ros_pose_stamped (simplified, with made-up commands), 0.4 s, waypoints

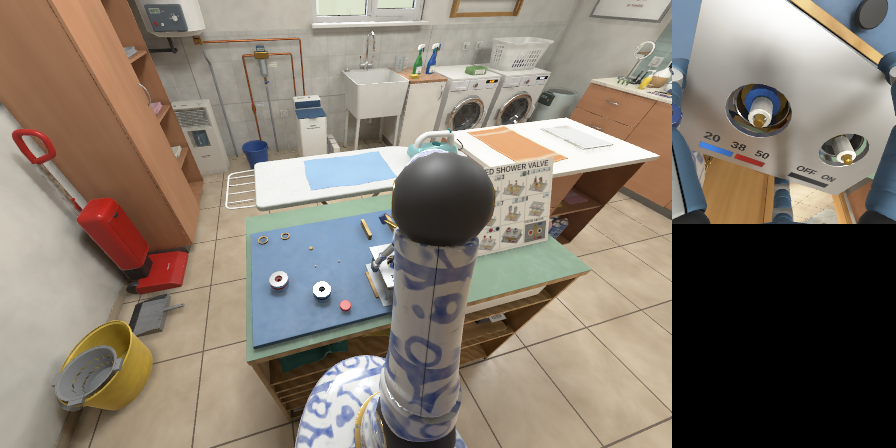R 414 -173 100, -1 0 -100, 0 -100 0, 142, tips 0 -84 144, 79 42 141, -78 42 142. Base. Camera 20 130 685, 71 -18 -68, -25 -97 0
pose: {position: {x: 0.4142, y: -0.1730, z: 0.0997}, orientation: {x: -1.000, y: -0.001, z: 0.005, w: 0.001}}
gripper: {position: 0.1421}
thumb: {thumb_x: 0.0000, thumb_y: -0.0842, thumb_z: 0.1436}
index: {index_x: 0.0786, index_y: 0.0419, index_z: 0.1414}
middle: {middle_x: -0.0784, middle_y: 0.0421, middle_z: 0.1420}
base: {forward: 0.0000, left: 0.0000, turn_left: 0.000}

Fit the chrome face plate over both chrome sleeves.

pose: {position: {x: 0.4161, y: -0.1727, z: 0.0986}, orientation: {x: -1.000, y: -0.001, z: 0.024, w: -0.003}}
thumb: {thumb_x: 0.0000, thumb_y: -0.0793, thumb_z: 0.1454}
index: {index_x: 0.0588, index_y: 0.0376, index_z: 0.1484}
middle: {middle_x: -0.0574, middle_y: 0.0371, middle_z: 0.1490}
base: {forward: 0.0001, left: 0.0000, turn_left: 0.000}
